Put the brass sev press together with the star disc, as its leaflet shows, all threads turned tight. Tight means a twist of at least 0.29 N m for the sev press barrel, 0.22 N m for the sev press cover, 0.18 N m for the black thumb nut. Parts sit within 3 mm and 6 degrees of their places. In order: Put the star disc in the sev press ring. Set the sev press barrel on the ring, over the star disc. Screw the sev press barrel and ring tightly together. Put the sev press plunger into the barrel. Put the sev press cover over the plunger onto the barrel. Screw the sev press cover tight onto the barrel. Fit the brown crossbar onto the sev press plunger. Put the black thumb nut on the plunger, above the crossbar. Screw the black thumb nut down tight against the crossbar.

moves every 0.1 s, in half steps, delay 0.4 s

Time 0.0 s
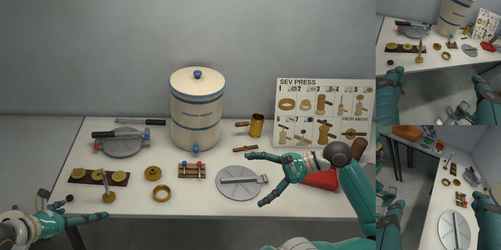C540 R556676394416554508485464592126t500425646i512574647m488574647e641698352 L432675365541558570591475467126t500575645i512426647m488426647e381652255

hold
R500496500 L500496500
R500484500e501484498 L500484500e493510505
R500470500e501470498 L500468500502500501500e489506509
R500458500503500500500e501460498 L500458500e492492509
R501448498e502452501 L501450498500500500500e494486510
R501450498e503450500 L501448498e495478509
R498456499e503456497 L500454500e496470505
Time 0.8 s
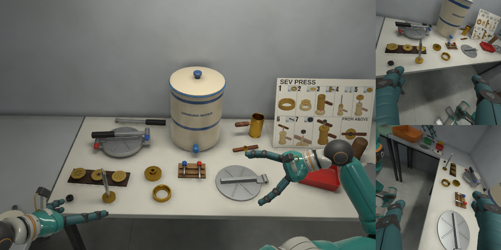C540 R556673394416554508485464592126t500425646i512574647m488574647e641696352 L432673365541558570591475467126t500575645i512426647m488426647e381653256

R500458500e501458496 L500458500500500500500e499466502
R501454498502500501500e501454496 L501456498502500501500e500464500
R501460498e501458493 L501458498e501464498
R500462500e501458493 L498460499e500462497
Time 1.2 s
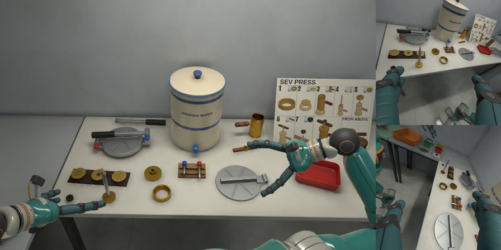C540 R556663394416554509485462592126t500425646i512574647m488574647e641686352 L432662365541558570591475467126t500575645i512426647m488426647e379650258

R500458500e501454493 L500458500e501456496
R498458499e501452493 L500458500e502450494
R500462500e502452491 L500462500500500500500e504448493
R500466500e502456489 L500466500e505448491
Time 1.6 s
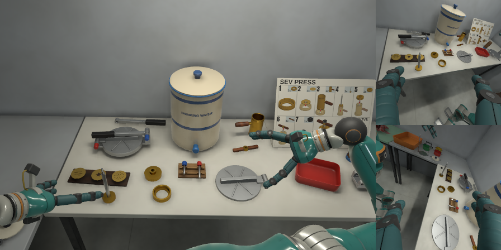C540 R556653393416553509485462591126t500425646i512574647m488574647e642676351 L432652364541558571591476467126t500575645i512426647m488426647e379642258

R500472500498500499500e501458487 L500472500e506442490
R500482503e502462486 L499484502498500499500e508436488
R499498504497500497500e501478490 L499500504496500499500e507464498
R499508504 L499510504e499496507
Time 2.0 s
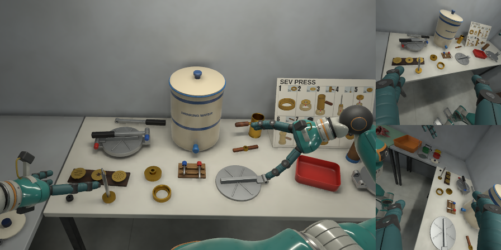C540 R556644393416553509486462591126t500425646i512574647m488574647e642666350 L432643364541557571591476467126t500575645i512426647m488426647e379632257

hold
hold
R500492497502500501500
hold
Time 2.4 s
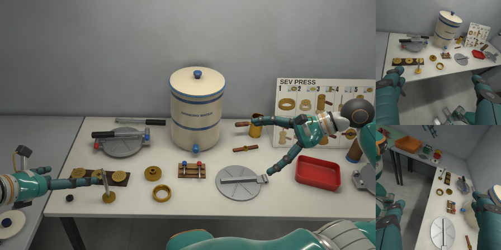C540 R556641394417555508485464592126t500425646i512574647m488574647e642658347 L432640365542558570591475467126t500575645i512426647m488426647e381620256

L488496495501498498500
L475494489501496496500
L462490489
L453486491
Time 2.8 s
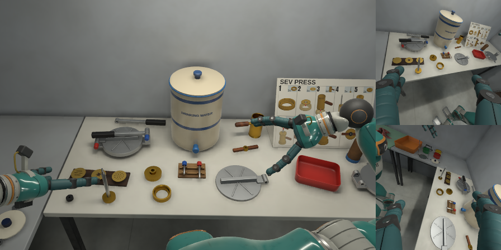C540 R556642394416554508485464592126t500425646i512574647m488574647e642659347 L432641365541558570591475467126t500575645i512426647m488426647e380621256

L456484496
L468486504499502504500
L482490506
L493494502
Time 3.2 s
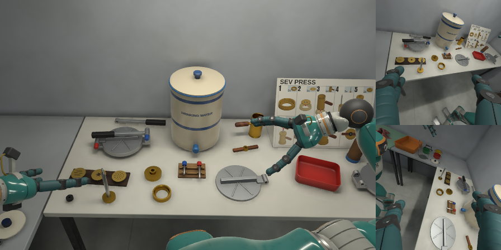C540 R555641394416554508485464592126t500425646i512574647m488574647e642659347 L426639363541557571591473469126t500575645i512426647m488426647e380628254

hold
hold
hold
B502498502
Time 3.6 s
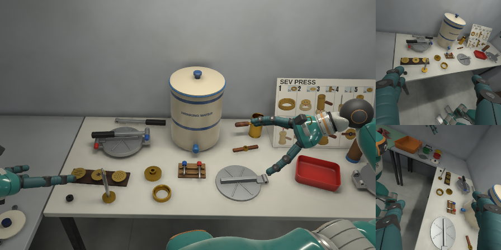C540 R556641394416554508485464592126t500425646i512574647m488574647e642659347 L420637363541558570591474468126t500575645i512426647m488426647e380630254

B508493505
B515487510
B521480514
B527475518
B532472521
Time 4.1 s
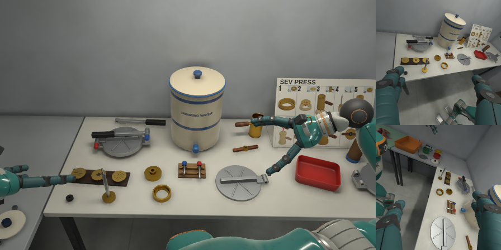C540 R555641394416554508485463592126t500425646i512574647m488574647e642659348 L419637363541558570591475468126t500575645i512426647m488426647e380630254

B535469524
B537467525
B538467525
B537467524
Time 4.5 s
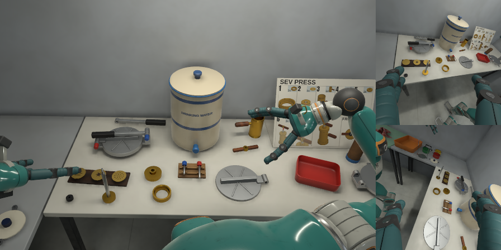C540 R556641406416554504481463591126t500425646i512574647m488574647e644659364 L421637370538558572592475472126t500575645i512426647m488426647e387630259

B534469523
L498500499500502500500 B531473521
B526477518
L498500496500500500500 B521481514
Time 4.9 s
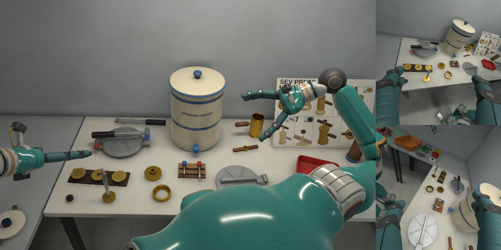C540 R555641429416554498474464589126t500425646i512574647m488574647e646659393 L423637383532558575594475479126t500575645i512426647m488426647e397630270

B514487510
B508493505
hold
hold
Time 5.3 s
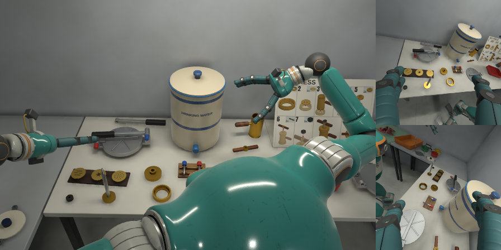C540 R553641449416554492468464588126t500425646i512574647m488574647e646659419 L424637394528558576595475484126t500575645i512426647m488426647e405630279

hold
hold
hold
hold
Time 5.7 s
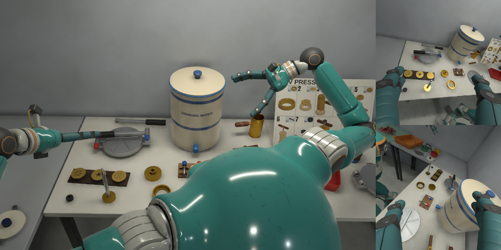C540 R552641455416554491467464587126t500425646i512574647m488574647e646659426 L425637397526559577596475486126t500575645i512426647m488426647e408630282

hold
hold
hold
hold
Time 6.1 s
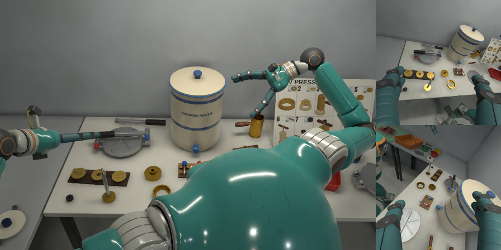C540 R552641454416554491467464587126t500425646i512574647m488574647e646659426 L425637397526558577596475486126t500575645i512426647m488426647e408630282

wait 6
R505510510502500494500t500504500i500496500m500496500 L491510498502494491500t500496500i500504500m500504500
R512522523503498487500t500512500i500488500m500488500 L480522499504484480500t500488500i500512500m500512500
R521536540506496478500 L469544502505474467500t500488500i500512500m500512500
R529550555509494471500t500510499i500490499m500490499 L464566505502466454500t500490500i500511500m500511500
R536562565512492465500t500507499i500490499m500490499 L464588517496464446500t500493500i500511500m500511500
R539568574513492461500t500506500i500489500m500489500 L469604529490464444500t500494500i500511500m500511500
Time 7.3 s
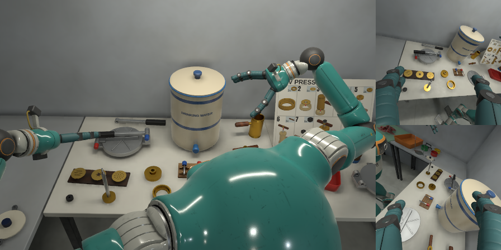C540 R552642455417556491466463587126t500426646i512573647m488573647e646658426 L424638397527557578595472488126t500574646i512427647m488427647e408631282

R539570577513492458500t500506500i500488500m500488500 L482612542482470450500t500495500i500511500m500511500
R539570574510490458500t500506500i500494500m500494500 L494610550477478456500t500494499i500511498m500511498
R539568571510490461500t500508500i500495500m500495500 L504602556469482463500t500493500i500511494m500511494e472522571
R538566570510490461500t500508500i500497500m500497500 L511600560462486467500t500492499i500512489m500512489e474542588
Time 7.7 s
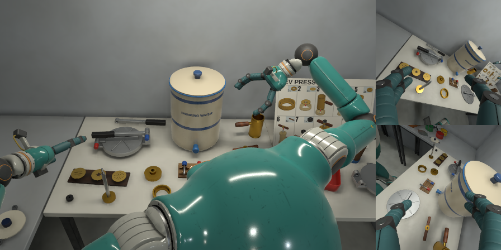C540 R558653466431571492455466583101t500440645i512558647m488558647e646652429 L417651398525548584582443508101t500560646i512442647m488442647e411642278

R536568571508490460500t500501500i500495500m500495500 L517596565458488472500t500491498i500506493m500506493e476544607
R536572574508490460500t500497500i500499500m500499500 L521596571452488477500t500491495i500503495m500503495e482542622
R536568571507490461500t500503500i500499500m500499500 L521586571445486484500t500491492
R533562563505490464500t500508500i500494500m500494500 L517576565443484490500t500493496i500501499m500501499
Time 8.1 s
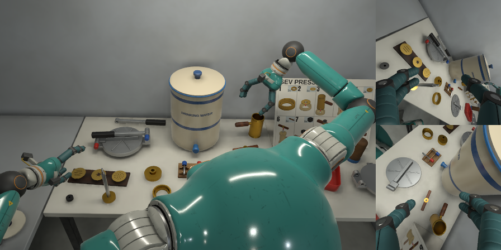C540 R567669483456589494440475576084t500447645i512548646m488548646e642643436 L414676409527553581554422533079t500553646i512457645m488457645e407646288

R525548548505492473500t500502500i500500501m500500501 L511560557443482498500t500490500i500507498m500507498
R517532533504494480500t500501500i500501500m500501500 L506548551444480507500t500501500i500500499m500500499
R510518516 L499532544447476515500t500499496i500499500m500499500
Rt500501500 L494520537450472521500t500504498
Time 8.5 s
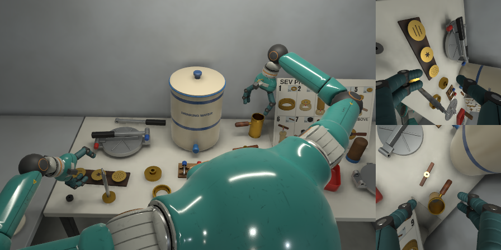C540 R576684499484599498429490569079t500449646i512545646m488545646e632643445 L418697424532573560535431564060t500541641i512464637m488464637e402655314

R500502500 L489508531458474524500t500500496e531466601
L488500524465476525500i500499500m500499500e535466588
L487496518475480523500e530476566
L492498512483486517500
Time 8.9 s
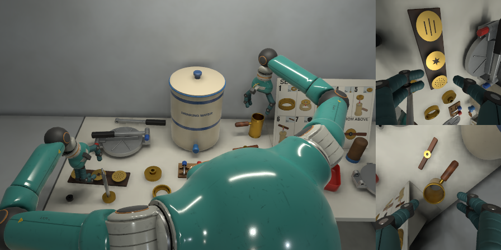C540 R581692508500600499425500566074t500453646i512544647m488544647e625645449 L420709435524593529523466591054t500537639i512466635m488466635e405655343

L496502505489492509500
hold
L500500500
hold
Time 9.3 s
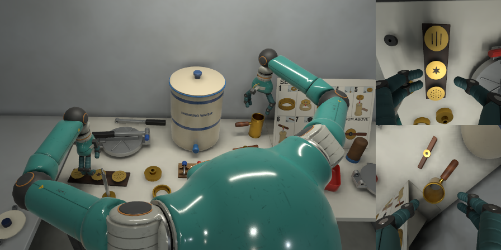C540 R581692508500600500425500566074t500454646i512545647m488545647e625645449 L417710440504600504509495599055t500537635i512464636m488464636e412649362

hold
hold
hold
L504506498
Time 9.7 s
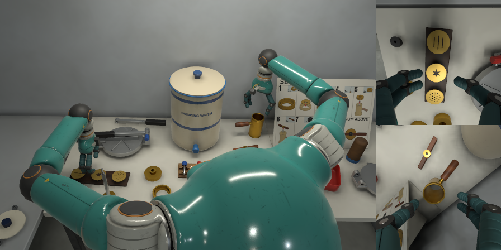C540 R581692508500600500425500566074t500454646i512545647m488545647e625645449 L416710440500600500506500600055t500537635i512464636m488464636e414648366

L508516497
L511526494
L514534493
L511536494
L507534498
L504532498
L501526498
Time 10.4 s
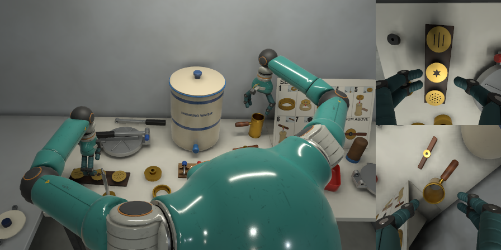C540 R581692508500600500425500566074t500454646i512545647m488545647e625645449 L418713439500600500506500600055t500537635i512464636m488464636e414650365

L500518500
L500510500
L500506500
hold
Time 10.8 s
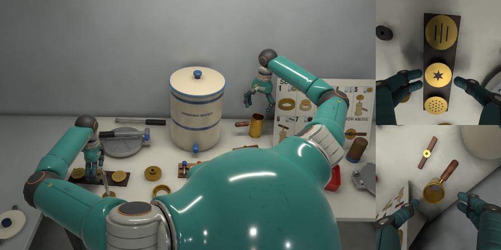C540 R581692508500600500425500566074t500454646i512545647m488545647e625645449 L419721438500600499506500600055t500537635i512464636m488464636e415653365

hold
hold
hold
hold
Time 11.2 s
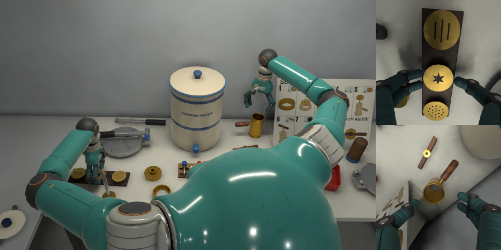C540 R581692508500600500425500566074t500454646i512545647m488545647e625645449 L419723439500600500506500600055t500537635i512464636m488464636e415655365

hold
L497500500t500495495i500505495m500505495
hold
L498502499i500504496m500504496
Li500503498m500504498
Li500504499
L500500500t500504504i500505500m500501500
Lt500500502i500501499m500501499
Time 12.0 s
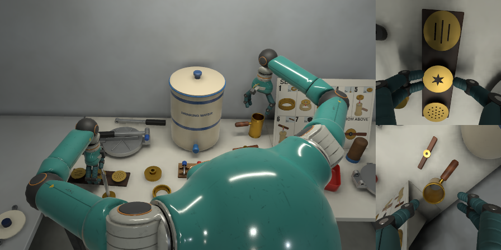C540 R581692508500600500425500566074t500454646i512545647m488545647e625645449 L419724439500600500506500600048t500533631i512468632m488468632e415655365

Lt500497501i500501499m500502499
hold
Lt500495498i500502500m500503500
hold
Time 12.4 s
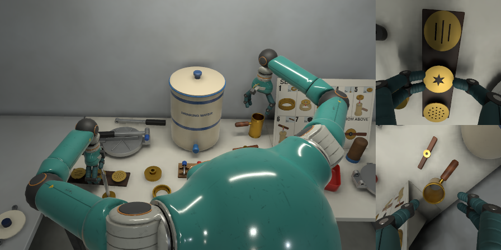C540 R581692507500600500425500566074t500454646i512545647m488545647e625645449 L419724438500600500506500600046t500534630i512471631m488470631e415655365

hold
Lt500497498m500504499
hold
hold
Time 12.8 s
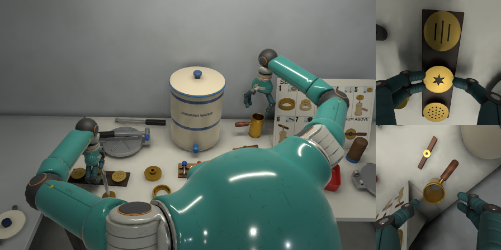C540 R581692508500600500425500566074t500454646i512545647m488545647e625645449 L419724438500600500506500600046t500533632i512471631m488470630e415655365

L500496500
L500492500
L500482500
L504472501500498500500
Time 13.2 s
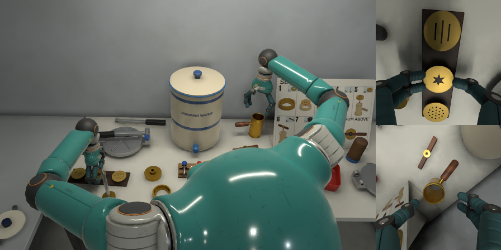C540 R581692508500600500425500566074t500454646i512545647m488545647e625645449 L419724438500600500506500600046t500533630i512471631m488470631e415655365

L519468503500488500500
L539472504500480500500
L562482501500472500500
L586492495501464498500
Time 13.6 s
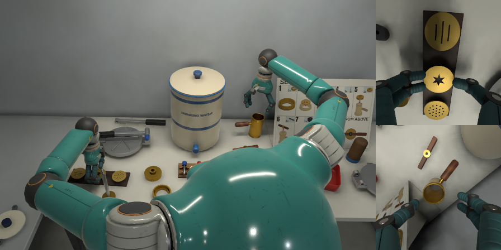C540 R581692508500600500425500566074t500454646i512545647m488545647e625645449 L419722438500600500506500600046t500533630i512471631m488471631e415654364

L605498485501462498500
L613500476500466500500
L616498470500470500500
L614494466501472498500
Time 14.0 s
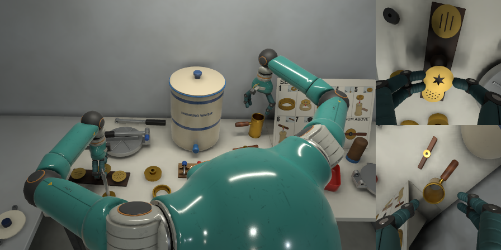C540 R581692508500600500425500566074t500454646i512545647m488545647e625645449 L427716439500600500492500600046t500533630i512471631m488471631e415653366

L611490461501474498500
L607486455498476499500
L593482454498480499500
L578480456500486500500
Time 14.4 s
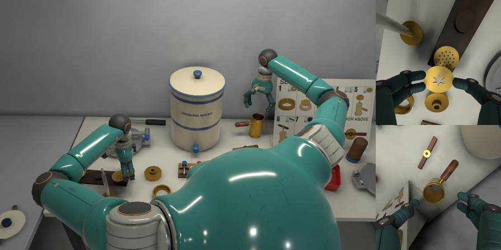C540 R581692508500600500425500566074t500454646i512545647m488545647e625645449 L451716435500600500466500594046t500533630i512471631m488471631e418657368

L553484464500490500500e511498512
L531488474498494499500e499484510
L513494488498496499500e496484505
L504498495
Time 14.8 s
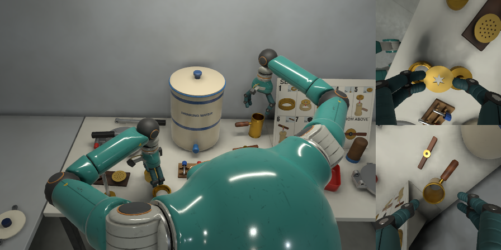C540 R581692508500600500425500566074t500454646i512545647m488545647e625645449 L474713426500600500451500587046t500533630i512471631m488471631e423661371

hold
hold
hold
hold
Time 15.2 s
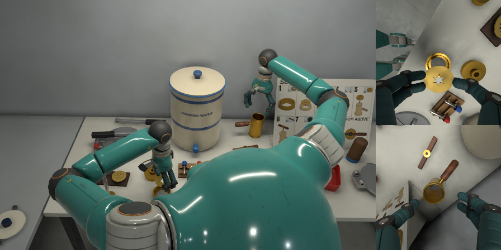C540 R581692507500600500425500566074t500454646i512545647m488545647e625645449 L483710420500600500446500584046t500533630i512471631m488471631e425660374

hold
L500506500
L498514499
L497526497
L493532496
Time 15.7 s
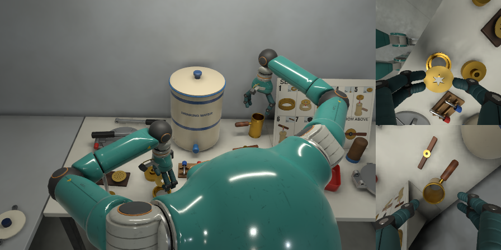C540 R581692508500600500425500566074t500454646i512545647m488545647e625645449 L483710420500600500446500584046t500533630i512471631m488471631e425659374

L494538495
L497536497
L498532499
L498526499
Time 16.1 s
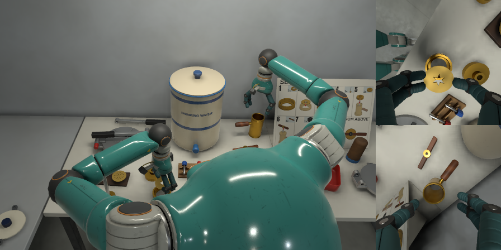C540 R581692508500600500425500566074t500454646i512545647m488545647e625645449 L482714420500600500446500584046t500533630i512471631m488471631e425661373

L500520500
L500514500
L500508500
L500504500
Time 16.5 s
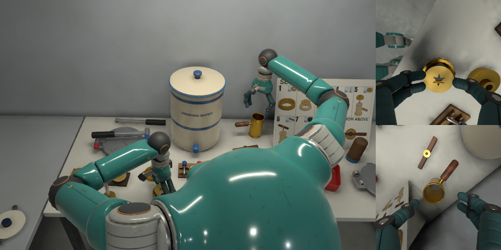C540 R581692508500600500425500566074t500454646i512545647m488545647e625645449 L481721419500600500446500584046t500533630i512471631m488471631e425664370

L500502500
hold
hold
Lt500498500i500501500m500502500
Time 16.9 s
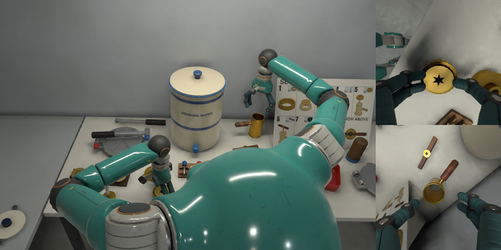C540 R581692508500600500425500566074t500454646i512545647m488545647e625645449 L481724419500600500446500584046t500533630i512471631m488471631e425666370

L500498500t500499500i500501500m500501500
Lt500501501i500498500m500498500
Lt500503504i500497500m500497500
Lt500504505i500495502m500495502
L500498500t500502503i500494505m500494505
L500494500t500503502
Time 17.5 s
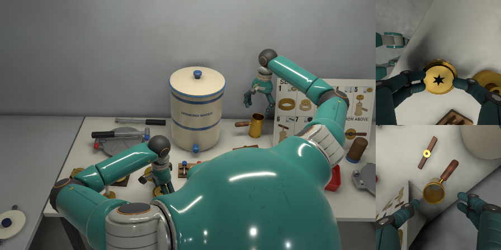C540 R581692508500600500425500566074t500454646i512545647m488545647e625645449 L481724419500600500446500584046t500533631i512471631m488471631e425666370

L500488500m500498503
L500476500t500500499
L500466500
L500462500t500501500
